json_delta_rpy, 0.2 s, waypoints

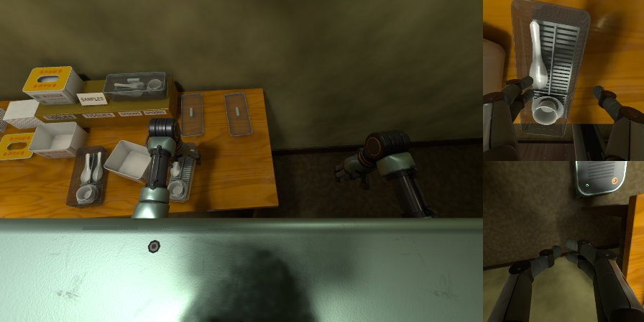R 365 -361 145, -1 0 -100, 8 100 0, 5, tips 0 -11 145, 12 11 147, -12 11 147. L 447 223 85, 0 0 -100, 2 -100 0, 92, tips 0 55 145, 12 -54 146, -12 -54 146. Base. Head 0 65. Camera 113 -1 834, 42 0 -91, 0 -100 0

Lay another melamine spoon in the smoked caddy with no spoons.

{"right": {"position": {"x": -0.1, "y": 0.0, "z": 0.0}, "thumb": {"thumb_x": 0.0, "thumb_y": -0.1, "thumb_z": 0.0}, "index": {"index_x": 0.0, "index_y": 0.1, "index_z": 0.0}, "middle": {"middle_x": 0.0, "middle_y": 0.1, "middle_z": 0.0}}, "left": {"position": {"x": -0.1, "y": 0.4, "z": -16.2}, "thumb": {"thumb_x": 0.0, "thumb_y": 0.2, "thumb_z": -0.4}, "index": {"index_x": 0.0, "index_y": 0.4, "index_z": -0.3}, "middle": {"middle_x": 0.0, "middle_y": -0.3, "middle_z": 0.2}}}
